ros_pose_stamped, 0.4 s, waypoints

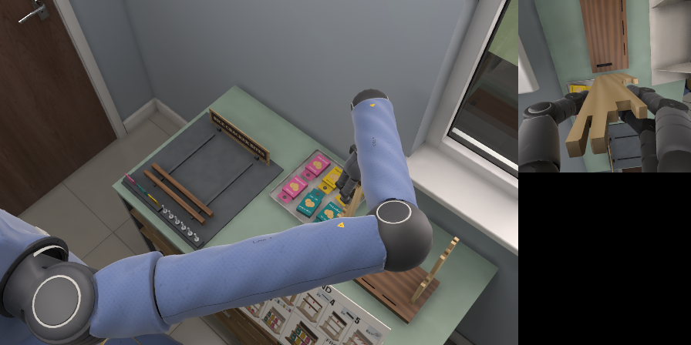R 792 -490 306, -3 1 -100, -92 39 3, 41, tips 0 -34 176, 15 43 179, -15 15 173. Base. Camera 18 -694 1620, 43 31 -85, 52 -85 -4
pose: {position: {x: 0.7917, y: -0.4901, z: 0.3056}, orientation: {x: 0.550, y: -0.835, z: -0.011, w: 0.008}}
gripper: {position: 0.0409}
thumb: {thumb_x: 0.0000, thumb_y: -0.0341, thumb_z: 0.1757}
index: {index_x: 0.0152, index_y: 0.0433, index_z: 0.1788}
middle: {middle_x: -0.0152, middle_y: 0.0152, middle_z: 0.1729}
base: {forward: 0.0000, left: 0.0000, turn_left: 0.000}

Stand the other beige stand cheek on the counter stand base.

pose: {position: {x: 0.7966, y: -0.5154, z: 0.2790}, orientation: {x: 0.554, y: -0.832, z: -0.011, w: 0.008}}
gripper: {position: 0.0267}
thumb: {thumb_x: 0.0000, thumb_y: -0.0129, thumb_z: 0.1690}
index: {index_x: 0.0152, index_y: 0.0118, index_z: 0.1702}
middle: {middle_x: -0.0152, middle_y: 0.0151, middle_z: 0.1730}
base: {forward: 0.0002, left: 0.0005, turn_left: 0.000}
